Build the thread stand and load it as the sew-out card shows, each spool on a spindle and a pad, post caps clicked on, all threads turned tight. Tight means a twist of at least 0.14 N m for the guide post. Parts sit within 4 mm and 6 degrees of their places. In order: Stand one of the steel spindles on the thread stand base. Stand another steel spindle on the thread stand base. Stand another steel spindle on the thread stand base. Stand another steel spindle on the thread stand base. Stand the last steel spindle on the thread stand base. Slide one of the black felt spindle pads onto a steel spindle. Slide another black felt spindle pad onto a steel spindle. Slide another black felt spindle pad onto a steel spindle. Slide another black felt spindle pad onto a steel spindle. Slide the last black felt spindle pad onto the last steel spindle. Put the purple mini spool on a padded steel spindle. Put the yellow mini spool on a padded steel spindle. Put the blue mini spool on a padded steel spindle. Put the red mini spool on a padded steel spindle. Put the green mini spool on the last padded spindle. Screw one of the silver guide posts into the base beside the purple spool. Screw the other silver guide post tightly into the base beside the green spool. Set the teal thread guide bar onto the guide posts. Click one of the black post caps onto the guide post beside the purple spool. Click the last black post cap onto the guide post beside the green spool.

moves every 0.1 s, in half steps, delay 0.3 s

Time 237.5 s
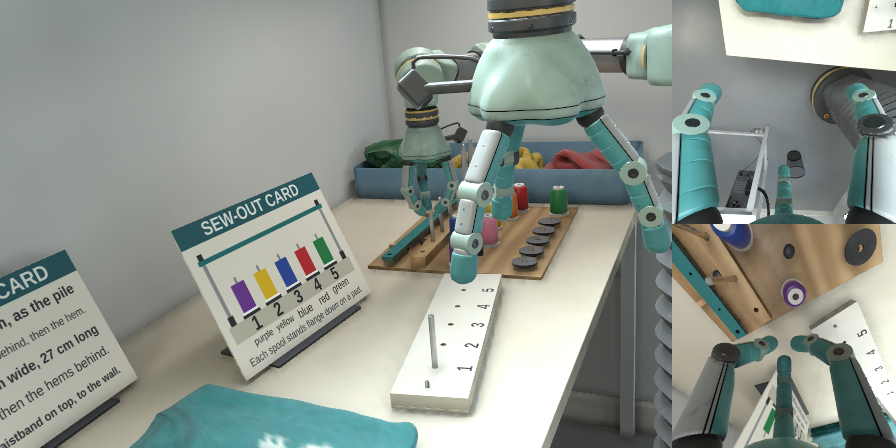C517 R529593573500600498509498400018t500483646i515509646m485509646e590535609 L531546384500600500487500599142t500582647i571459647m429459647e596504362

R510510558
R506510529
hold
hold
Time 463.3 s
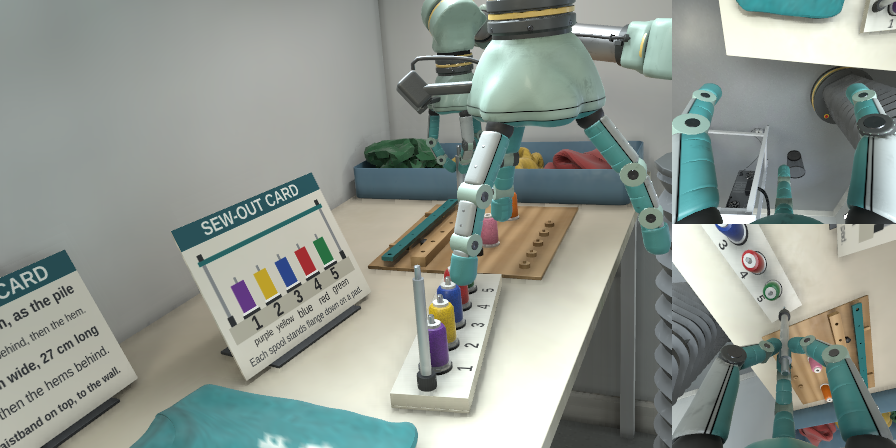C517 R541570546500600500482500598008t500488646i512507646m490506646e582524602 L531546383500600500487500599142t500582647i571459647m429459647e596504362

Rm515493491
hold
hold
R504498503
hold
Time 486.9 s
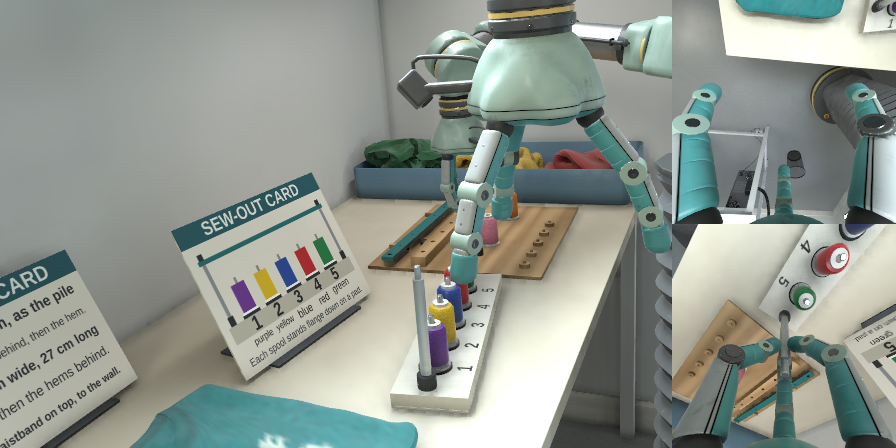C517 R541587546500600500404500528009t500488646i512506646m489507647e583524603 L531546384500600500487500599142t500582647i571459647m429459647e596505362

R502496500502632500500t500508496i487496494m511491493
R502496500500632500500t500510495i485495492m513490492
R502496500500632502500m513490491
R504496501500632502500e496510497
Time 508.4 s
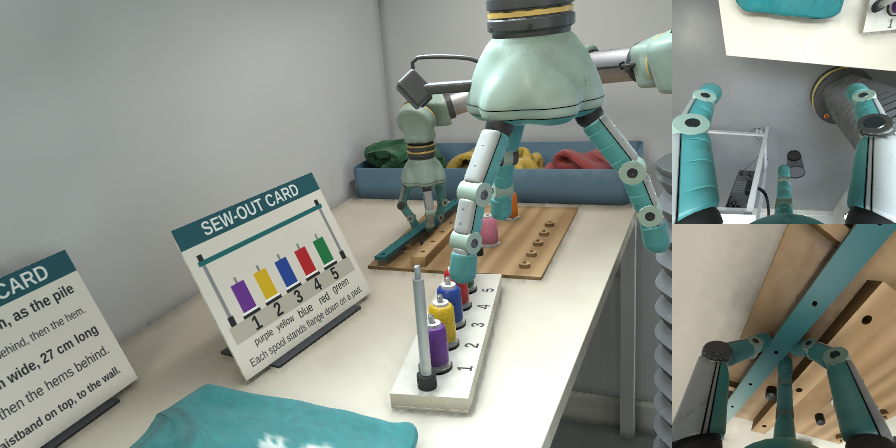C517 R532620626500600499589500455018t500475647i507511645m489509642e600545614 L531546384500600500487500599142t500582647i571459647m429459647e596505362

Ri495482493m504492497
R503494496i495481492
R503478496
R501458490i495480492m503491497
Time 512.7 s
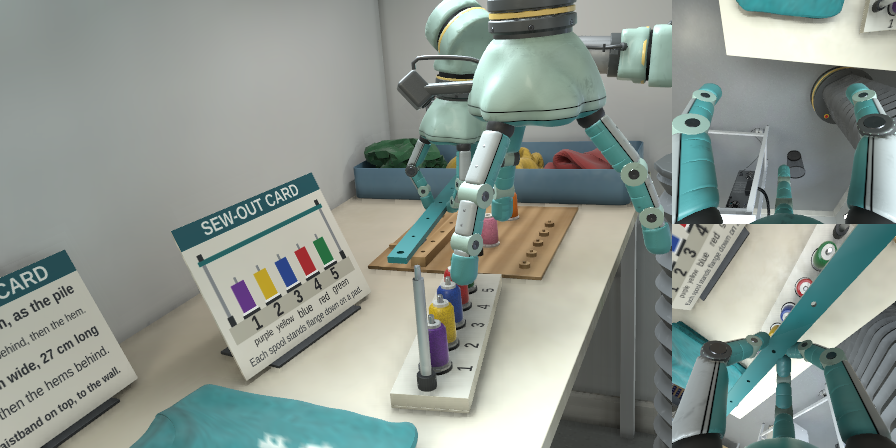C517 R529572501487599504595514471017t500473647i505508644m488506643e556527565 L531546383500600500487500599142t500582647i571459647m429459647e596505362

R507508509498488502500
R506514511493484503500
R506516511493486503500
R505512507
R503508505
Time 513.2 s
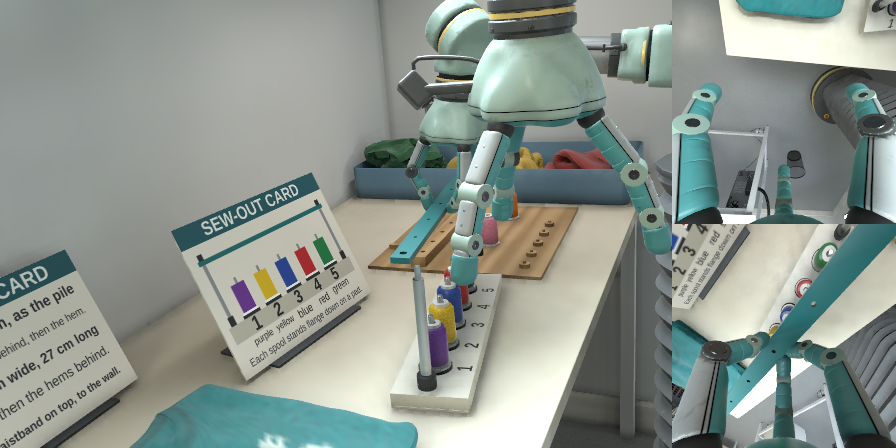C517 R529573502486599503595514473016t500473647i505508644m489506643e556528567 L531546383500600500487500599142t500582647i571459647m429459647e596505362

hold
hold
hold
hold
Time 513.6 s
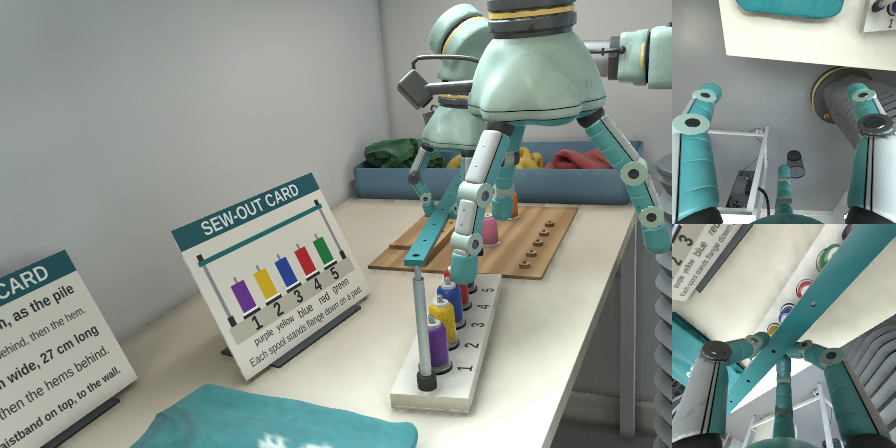C517 R530576503485599499597514479016t500473647i505508644m489506643e557531570 L531546383500600500487500599142t500582647i571459647m429459647e596505362

R504498501498500500500
hold
R504500501
hold
R504502501500500502500
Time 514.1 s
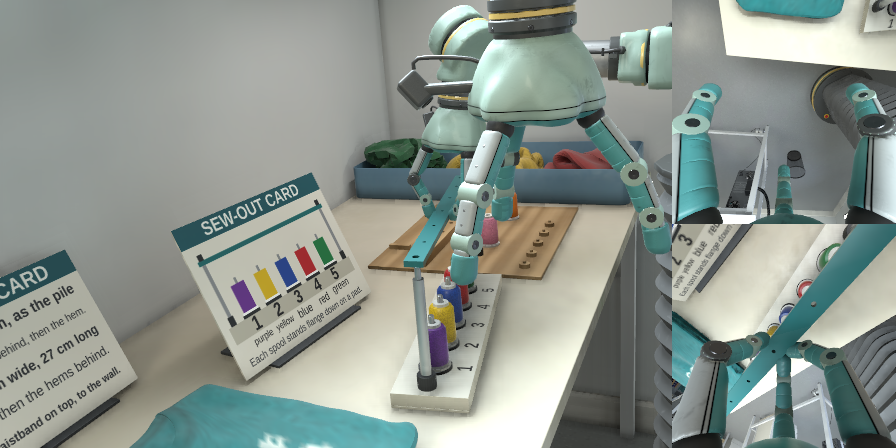C517 R530576503485599499597514479016t500473647i505508644m489506643e557531570 L531546383500600500487500599142t500582647i571459647m429459647e596505362

hold
R502504502
R502504502
R502506502
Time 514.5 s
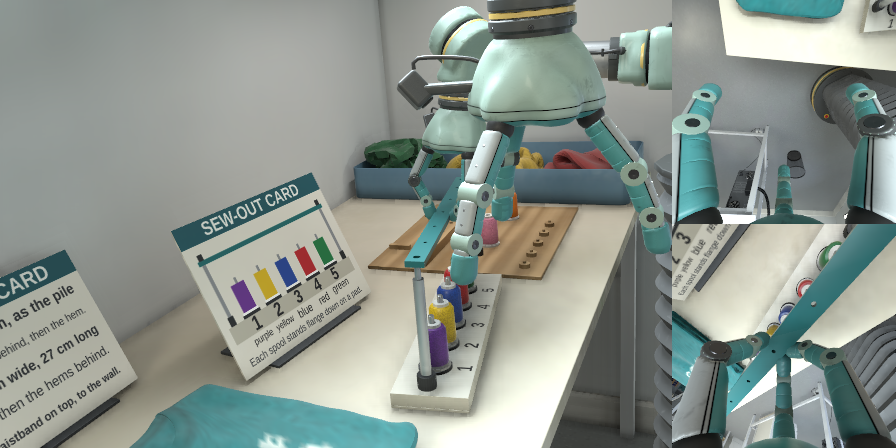C517 R530577503485599498597514479016t500473647i505508644m489506643e557531570 L531546383500600500487500599142t500582647i571459647m429459647e596505362

R502504500
R502502500
hold
hold
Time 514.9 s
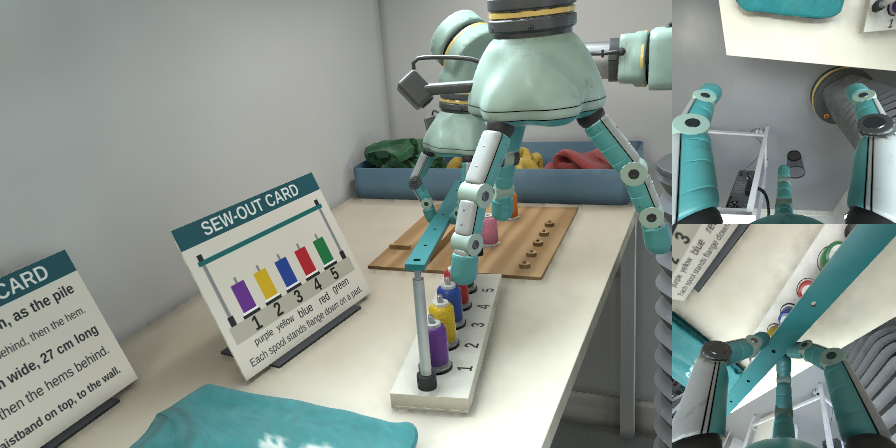C517 R530578503485599498597515479016t500473647i505508644m489506643e557532570 L531546383500600500487500599142t500582647i571459647m429459647e596505362

hold
R504502503
R504506503
R504510503
R502512500
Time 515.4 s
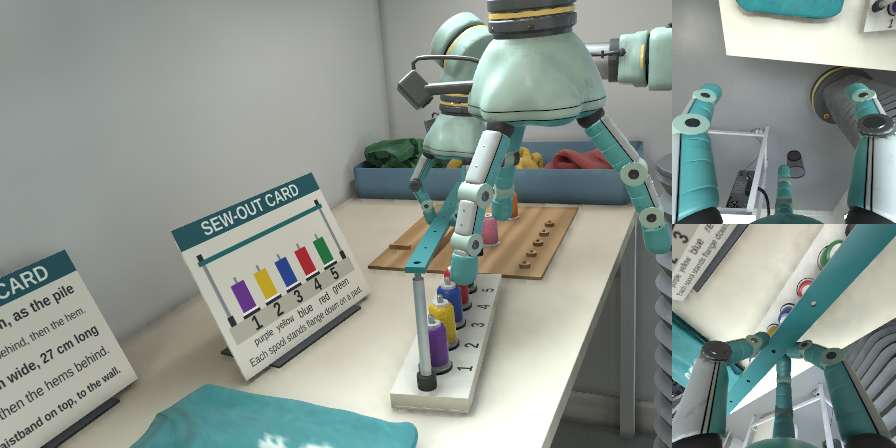C517 R530578503485599498597515479016t500473647i505508644m489506643e557533570 L531546383500600500487500599142t500582647i571459647m429459647e596505362

R502512500
R502508500
hold
hold
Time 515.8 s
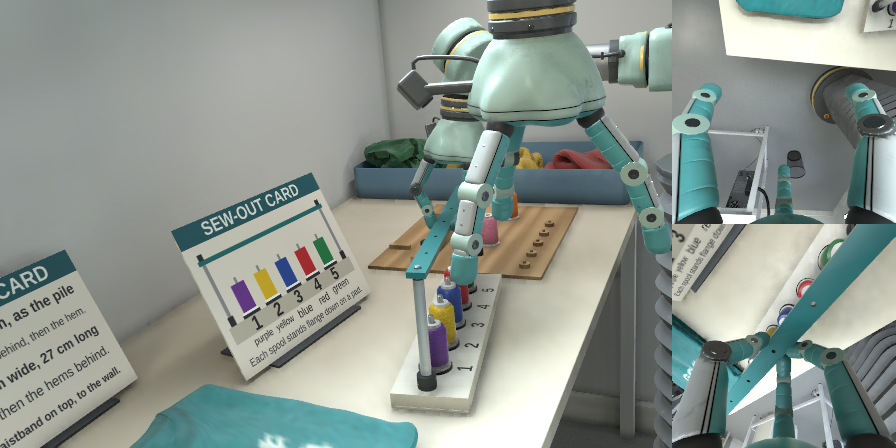C517 R530581503485599498597515479016t500473647i505508644m489506643e558534571 L531546383500600500487500599142t500582647i571459647m429459647e596505362

hold
R502500502t500513495i498493498m500496499
Rt500501500i499500500m501500500
Rt500498500i501501500m499501500
Rt500497500i503501500m497501500
Rt500497499i505501500m495501500
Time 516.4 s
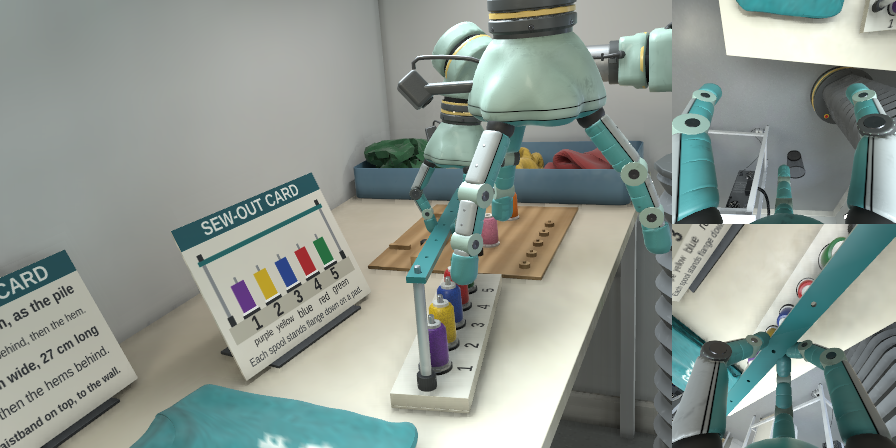C517 R530581503485599498597515479017t500473647i505508644m489506643e558535571 L531546383500600500487500599142t500582647i571459647m429459647e596505362

Rt500493499i514505501m489505501
Rt500492500i525510502m486507503
R504496501t500496500i520507502m488507503
Rt500501500i512504501m492505502
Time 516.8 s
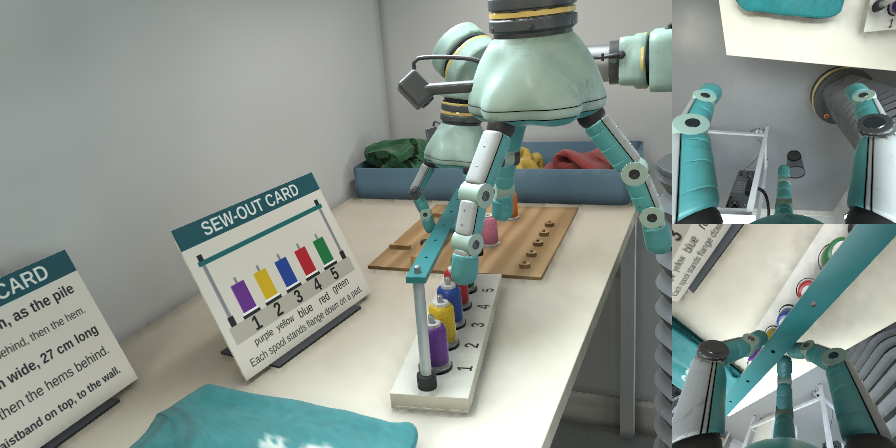C517 R530582503485599498597515479022t500470647i507510644m487508643e558535571 L531546383500600500487500599142t500582647i571459647m429459647e596505362

Rt500503500
R502496500m498502501
R502494500
R502484502
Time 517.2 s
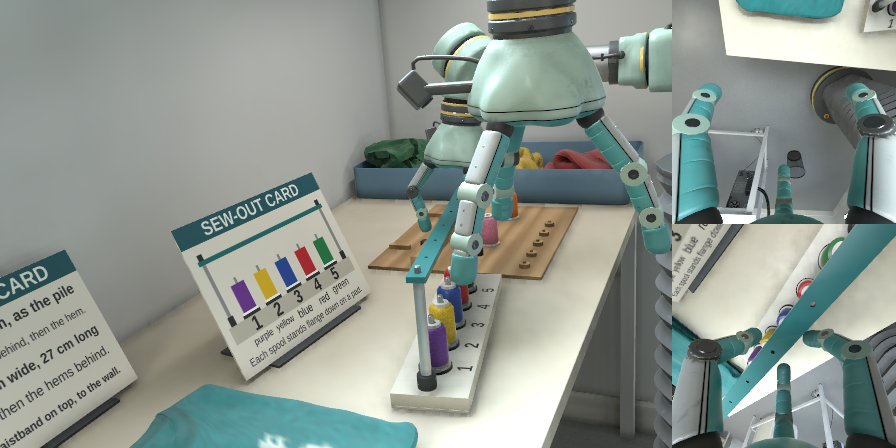C517 R530582503485599498597515479051t500464647i529517646m473515646e558535571 L531546383500600500487500599142t500582647i571459647m429459647e596505362

R502468502m499500500
R508456525500504500500
R519456561500510498500
R530464601501518496500
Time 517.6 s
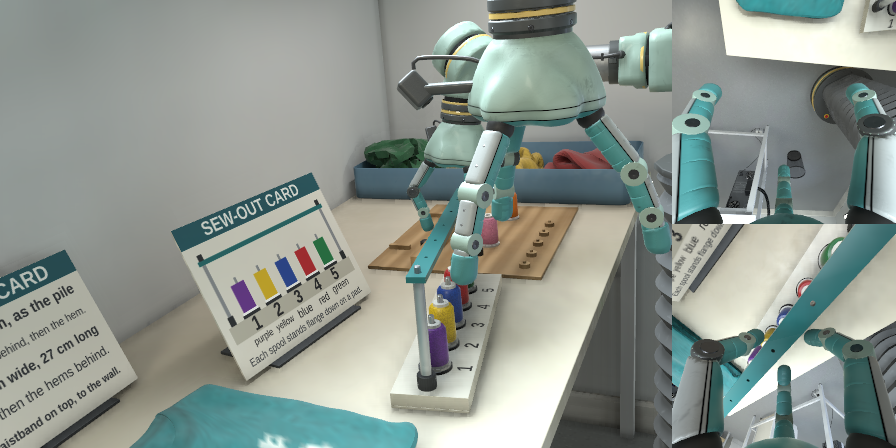C517 R530581503485599498597515479052t500466647i529517646m471517647e558534571 L531546383500600500487500599142t500582647i571459647m429459647e596505362

R536476625499524494500
R539482635499528494500
R540486637499532492500
R538488637499532492500
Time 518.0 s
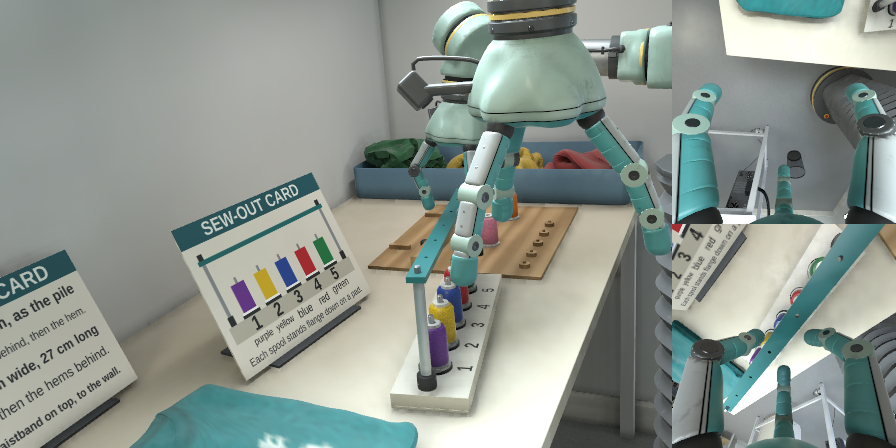C517 R532574511485599499596514474052t500466647i529517646m470517647e561530577 L531547383500600500487500599142t500582647i571459647m429459647e596505362

R538488637499534490500
R540494637499534492500
R540500637499534492500
R541516635499534492500
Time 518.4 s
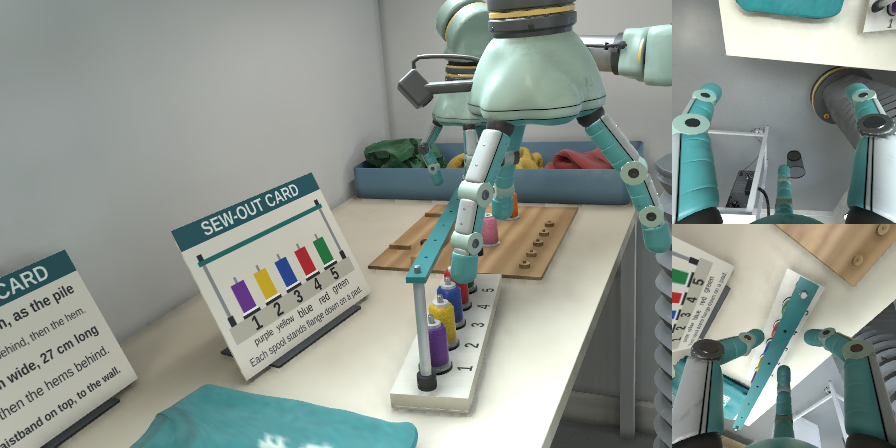C517 R538572534489599501590510457052t500466647i529517646m470517647e574530595 L531546384500600500487500599142t500582647i571459647m429459647e596505362

R537534631499532492500
R535556620497532492500
R531578608497530493500
R525598589499524496500
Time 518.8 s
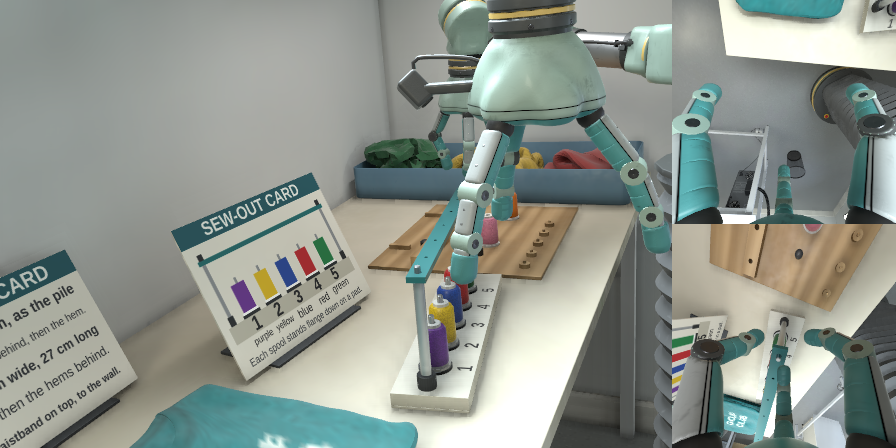C517 R545572558494600501580505440052t500466647i529517646m470517647e592531610 L531546384500600500487500599142t500582647i571459647m429459647e596505362

R520614570500518498500
R517624547500510498500
R512624530
R508610517
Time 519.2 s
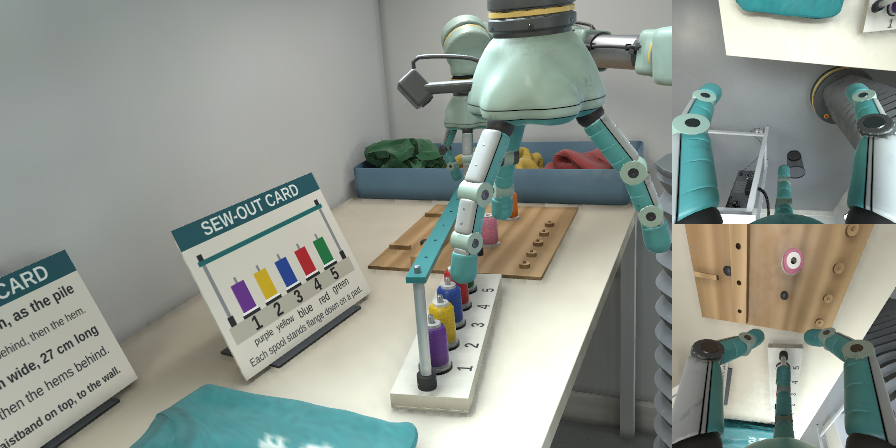C517 R550585577499600500568500427052t500466647i529517646m470517647e608535618 L531546384500600500487500599142t500582647i571459647m429459647e596505362

R505582507
R504552503
hold
hold
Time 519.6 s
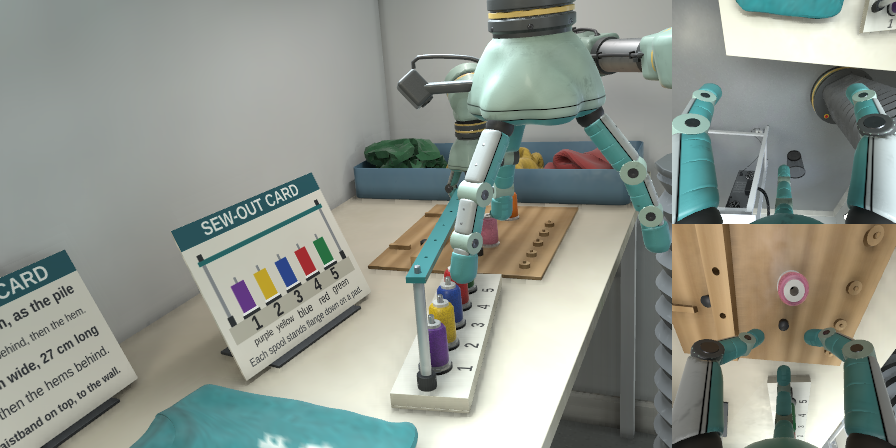C517 R552606584500600500565499424052t500466647i530517646m470517647e612539620 L531546384500600500487500599142t500582647i571459647m429459647e596505362

R502498498
hold
hold
hold
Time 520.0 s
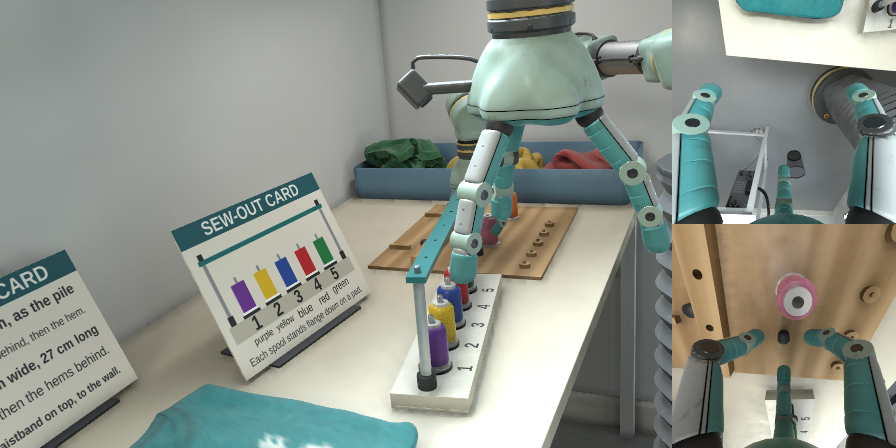C517 R552613584500600500565500424052t500466647i530517646m470517647e612540620 L531546384500600500487500599142t500582647i571459647m429459647e596505362

hold
R503496496
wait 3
R502506498t500505500i497498501m504498500
R500516498t500512500i491494501m511494500
R502528500i490494500
R500532500t500506500i495497500m505497500
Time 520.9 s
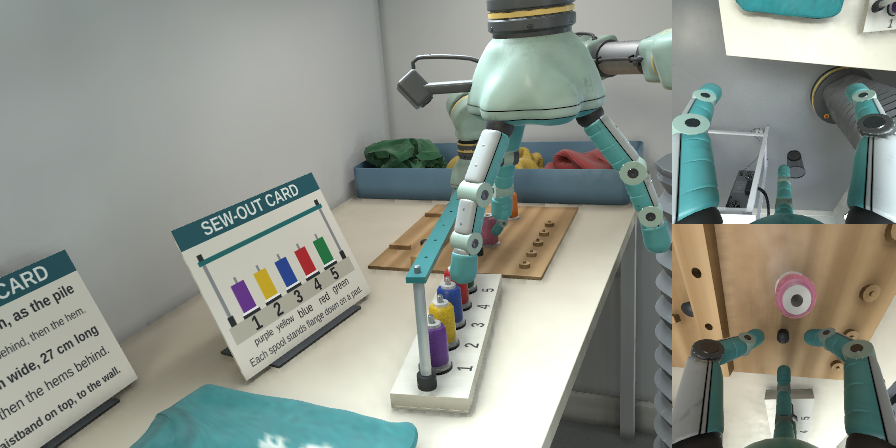C517 R552613584500600500565500424052t500466647i529517646m470517647e612540620 L531546384500600500487500599142t500582647i571459647m429459647e596505362

R502530500t500503499i497498499m502499499
R502524498t500501500i498499500m501499500
hold
R502504498
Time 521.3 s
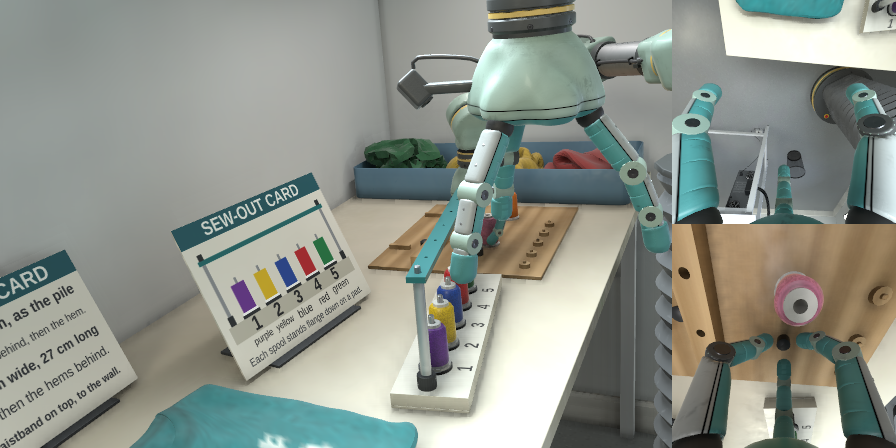C517 R552618584500600500565500424031t500477647i521512647m480512647e611541619 L531546384500600500487500599142t500582647i571459647m429459647e596505362

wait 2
Rt500506500i495497500m505498500
hold
Rt500506500i495497500m505497500
Rt500506500i495497500m505497500
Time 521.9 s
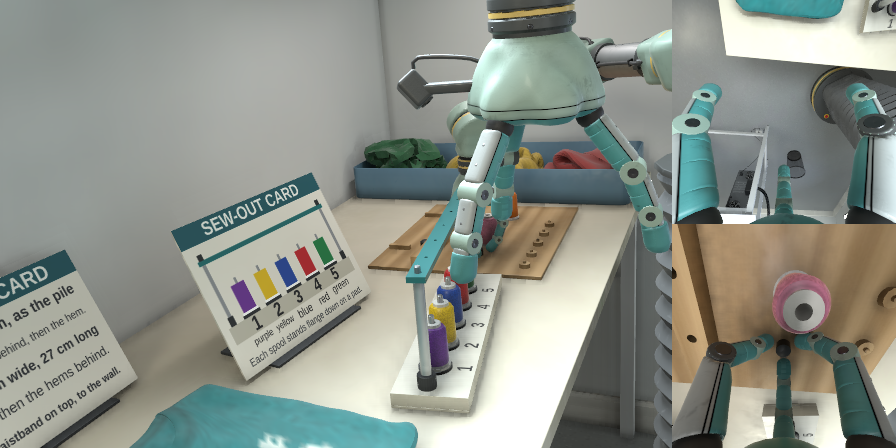C517 R552620584500600500565500424028t500478647i519511647m481511647e611542619 L531546384500600500487500599142t500582647i571459647m429459647e596505362

Rt500506500i495497500m505497500
Rt500502499i498499499m501499499
Rt500506496i492495495m508495495
Rt500512493i485491490m516491490
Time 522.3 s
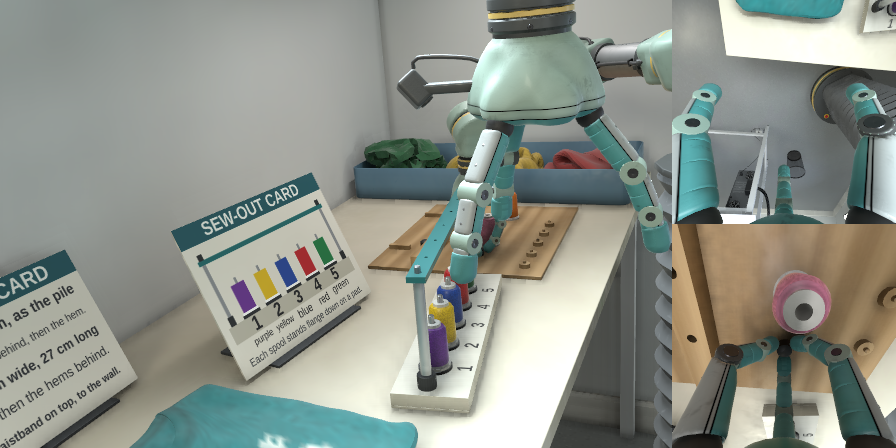C517 R552620584500600500565500424016t500485647i514508647m486509647e611542619 L531546384500600500487500599142t500582647i571459647m429459647e596505362

Rt500516491i481489487m520488487
Rt500515492i481490488
Ri482490489
hold
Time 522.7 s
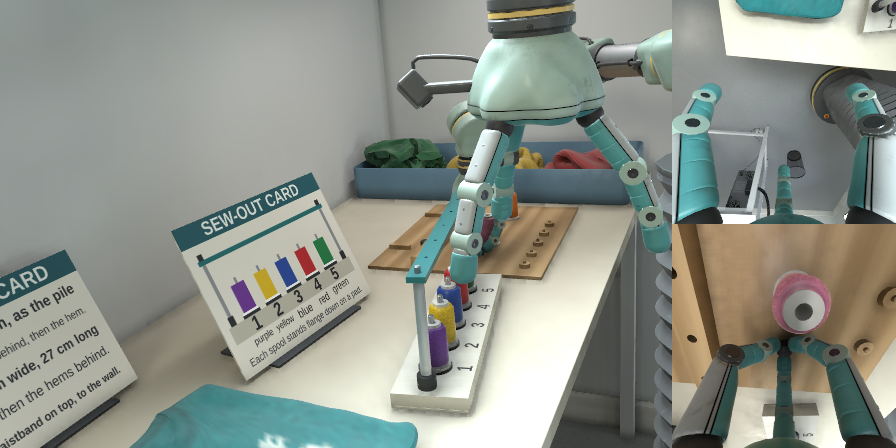C517 R552620584500600500565500424013t500487646i513507646m487508647e611542619 L531546384500600500487500599142t500582647i571459647m429459647e596505362

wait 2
R502488498
R502472498
R500444498
R499414494
R496390487
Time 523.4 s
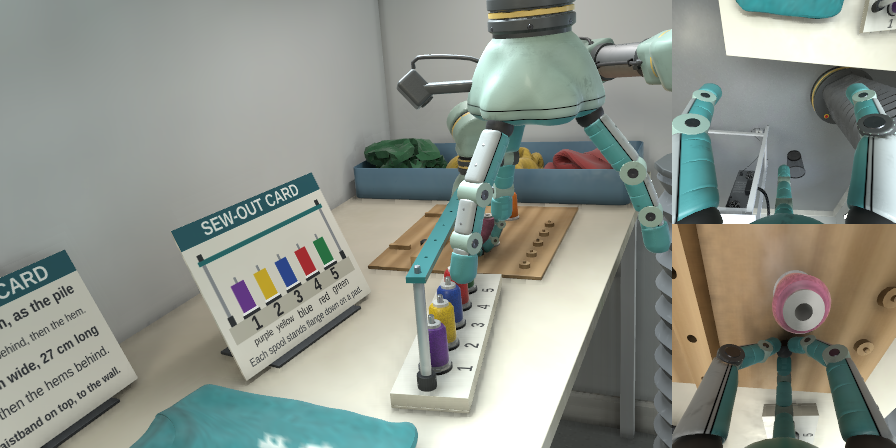C517 R552620584500600500565500424012t500487646i512507646m487508646e611542619 L531546384500600500487500599142t500582647i571459647m429459647e596505362

R495374481
R490370470
R484372457
R476380442
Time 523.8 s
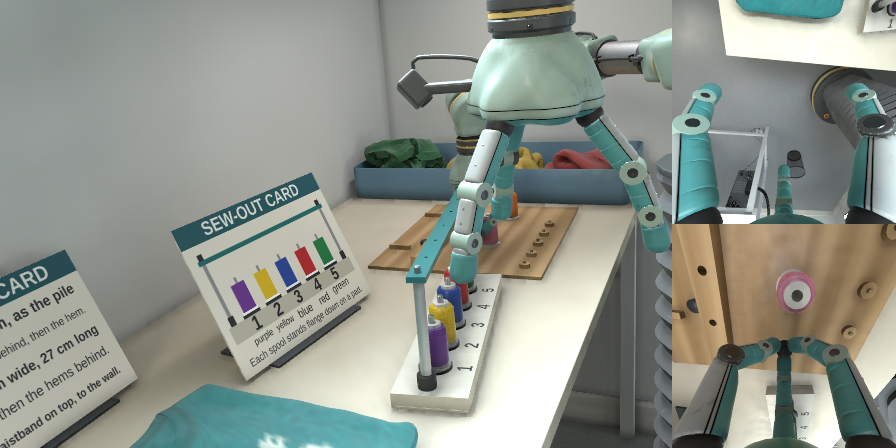C517 R552608583500600500565500424012t500487646i512507646m487508646e612540620 L531546384500600500487500599142t500582647i571459647m429459647e596505362

R470392427e420472464 Le495502503
R462410412
R458428399
R454448386
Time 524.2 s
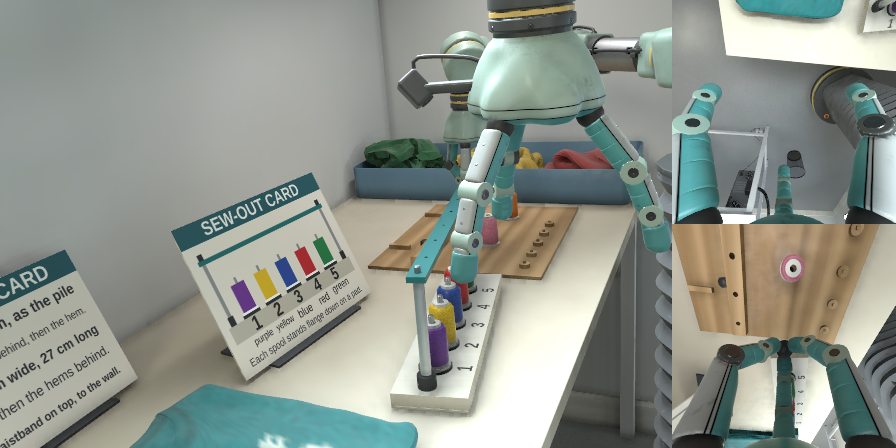C517 R550589578499600500565500424012t500487646i512507646m487508646e607537618 L531546384500600500487500599142t500582647i571459647m429459647e596505362

R451466380
R449478377
R452486376
R454488374
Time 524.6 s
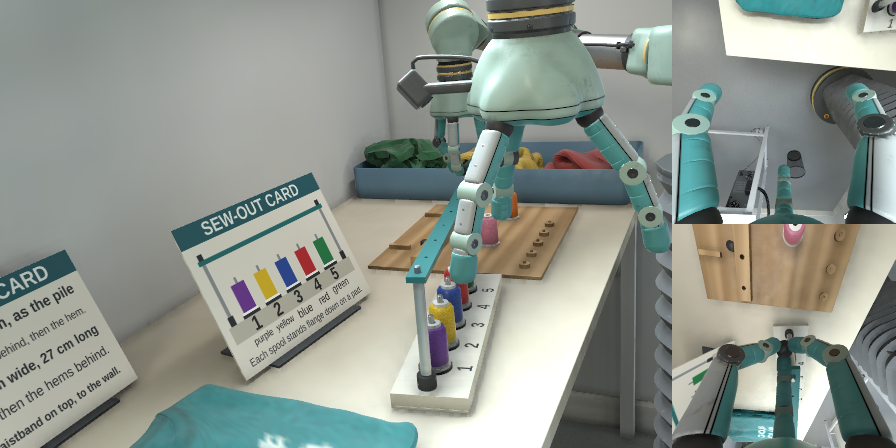C517 R542574561500600500565500424012t500487646i512507646m487508646e591532609 L531546384500600500487500599142t500582647i571459647m429459647e596505362

R456490372
R458490373
R460490373
R464490371
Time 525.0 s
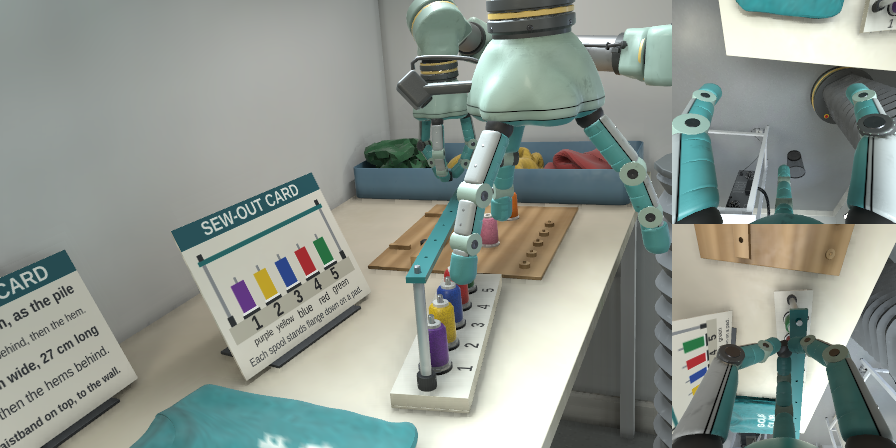C517 R533571540500600500565500424012t500487646i512507646m487508646e573530595 L531546384500600500487500599142t500582647i571459647m429459647e596505362

R467490370
R469490370
R471488370
R474488371
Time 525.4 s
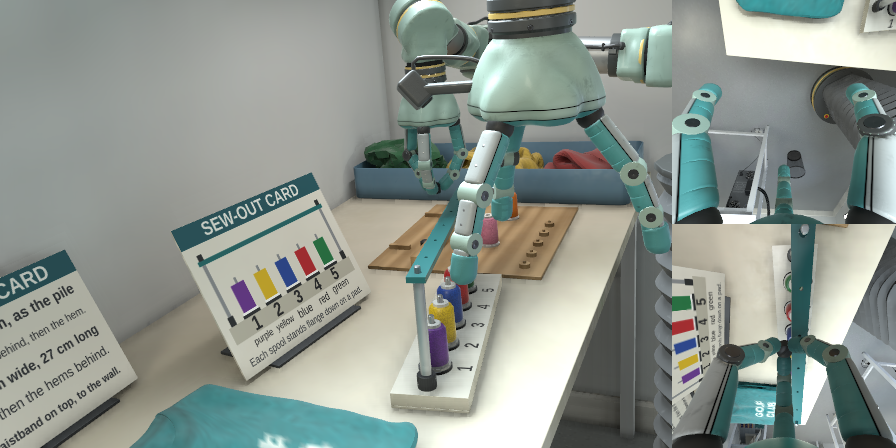C517 R526570518500600500565500424012t500487646i512507646m487508646e561528576 L531546383500600500487500599142t500582647i571459647m429459647e596505362

R477488369
R477490369i482491490
R477490369
R478490373
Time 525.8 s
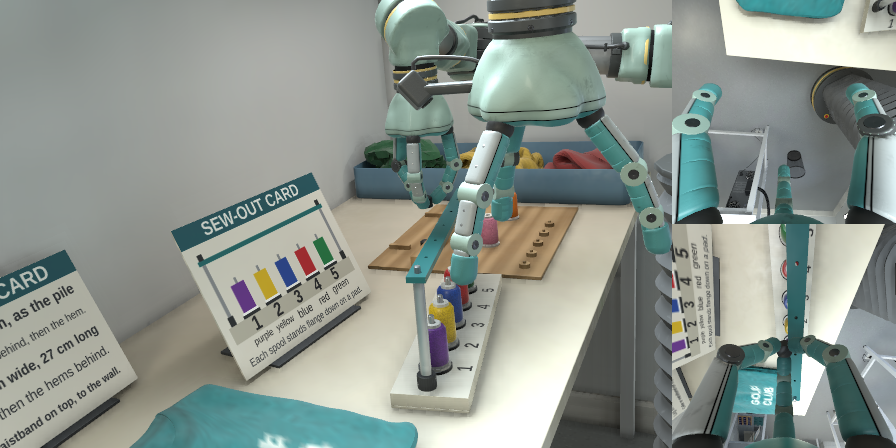C517 R520568495500600500565500424012t500487646i512507646m487508646e553526555 L531546383500600500487500599142t500582647i571459647m429459647e596505362

R479492382e505494357
R484498403
R490508432
R495510463
